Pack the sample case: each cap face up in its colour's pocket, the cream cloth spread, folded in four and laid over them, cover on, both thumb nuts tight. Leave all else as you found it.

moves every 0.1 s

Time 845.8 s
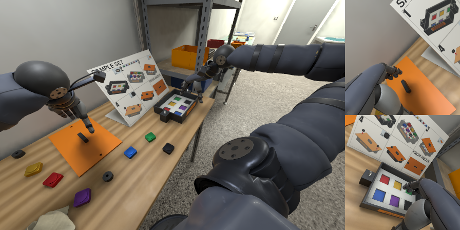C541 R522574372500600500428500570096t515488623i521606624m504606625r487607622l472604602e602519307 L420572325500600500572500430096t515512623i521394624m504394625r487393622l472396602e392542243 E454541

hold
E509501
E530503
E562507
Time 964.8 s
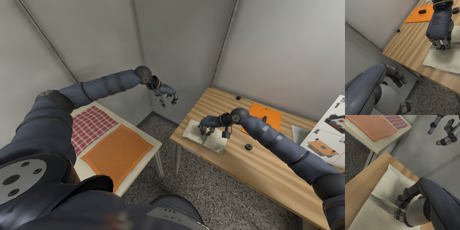C549 R545637340500600500416500554008t515531626i524553626m506556626r490540566l479539560e610589263 L494608368500600500412500452037t515479624i524428626m506427625r490460566l479461559e401565322 E520549

Ri499494498
Rm500494499
Rt501507499i499498500m500498499
Rt501512498i499497499m499497498r500500499l500500499
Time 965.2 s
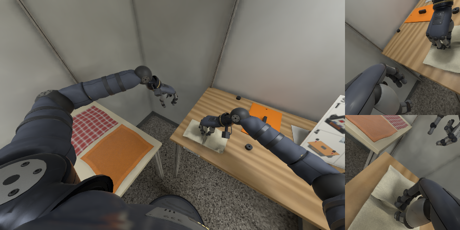C549 R544637340500600500416500554006t514530625i524550626m507551626r490540566l479539560e610589263 L494608368500600500412500452037t515479624i524428626m506427625r490460566l479461559e401565322 E520549

Rt502516496i498495498m499496497r500500497l500500497
Rt502515496i498494498
Rm500495498r500500497l501500497
Rr500500497l501501497
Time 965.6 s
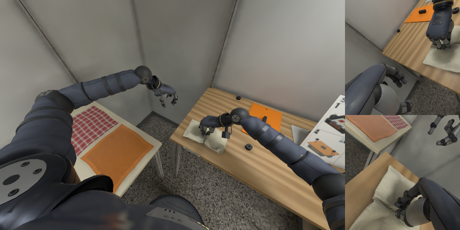C549 R544637340500600500416500554000t514535625i524549625m506551625r490540563l479539556e610589263 L494608368500600500412500452037t515479624i524428626m506427625r490460566l479461559e401565322 E520549

Rr500500497
Rt502513496r500500497l500500498
Rr500500497l500500498
Rl500500498
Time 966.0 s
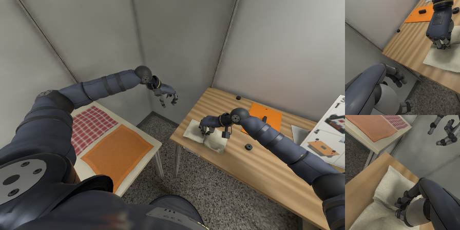C549 R544637340499600500416500554000t514534625i524549625m507551625r490540559l479540553e610589263 L494608368500600500412500452037t515479624i524428626m506427625r490460566l479461559e401565322 E520549

Rr500501498l500501498
R502500499r500501498
R502491499l500501499
R501481500r499501499l500501499
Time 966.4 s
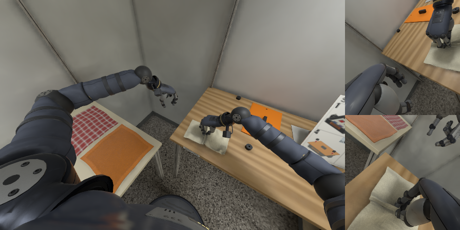C549 R545636339500600500416500554000t514535625i524549625m507551625r491541557l479541552e611588263 L494608368500600500412500452037t515479624i524428626m506427625r490460566l479461559e401565321 E520549

R500471500
R499471499r499501499
R500476500r500502499
R500486500
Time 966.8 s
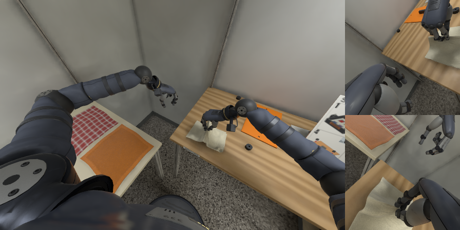C549 R545624339500600500416500554000t514535625i524549625m507551625r490542556l478541551e612584264 L494608368500600500412500452037t515479624i524428626m506427625r490460566l479461559e401565322 E520549

R500494500
hold
hold
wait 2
R500490500
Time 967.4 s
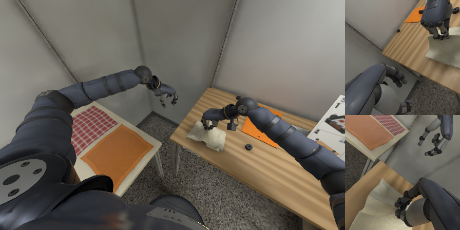C549 R545623339500600500416500554000t514535625i524549625m507551625r490543556l478541551e612583265 L494608368500600500412500452037t515479624i524428626m506427625r490460566l479461559e401565321 E520549

R500478500
R500465500e505481506
R500457499
R500451500
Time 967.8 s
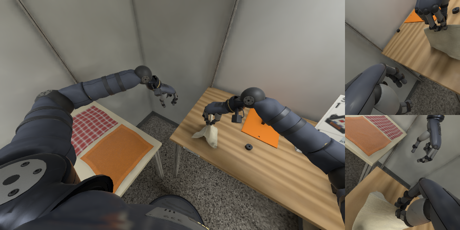C549 R545610339500600500416500554000t514535625i524549625m507551625r490543556l478541551e614576267 L494608368500600500412500452037t515479624i524428626m506427625r490460566l479461559e401565321 E520549

R500450500
R500452500500500500500
R500455500
R500465500
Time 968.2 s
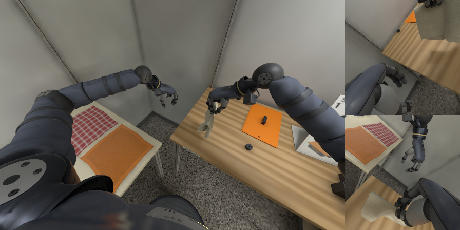C549 R545589339500600500416500554000t514535625i524549625m507551625r490543556l478541551e614567271 L494608368500600500412500452037t515479624i524428626m506427625r490460566l479461559e401565321 E520549

R499476500
R500488500
hold
hold
